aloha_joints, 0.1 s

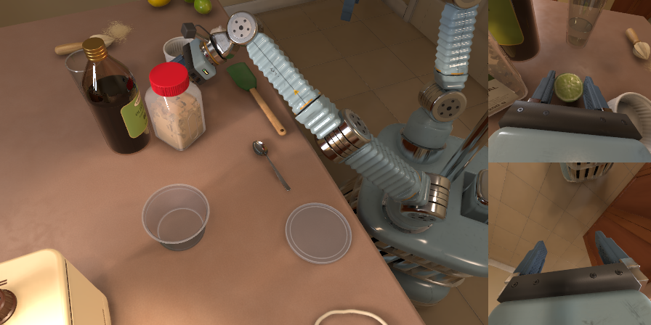R joints -22 10 2 67 -20 110 19, 425 -203 927, 0 0 -100, 0 100 0, 94. L joints 7 44 58 39 -104 78 -132, 741 328 948, 70 49 -52, 58 -82 0, 54. Torso joints 245. Camera 303 863 1534, 24 -54 -81, -91 -40 0
[0.116, 0.767, 1.005, 0.683, -1.815, 1.363, -2.299, 0.57, -0.388, 0.175, 0.038, 1.168, -0.347, 1.928, 0.324, 1.00, 0.245]

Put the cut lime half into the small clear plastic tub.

[0.135, 0.716, 1.014, 0.750, -1.791, 1.391, -2.271, 0.55, -0.388, 0.173, 0.038, 1.168, -0.348, 1.928, 0.324, 1.00, 0.245]
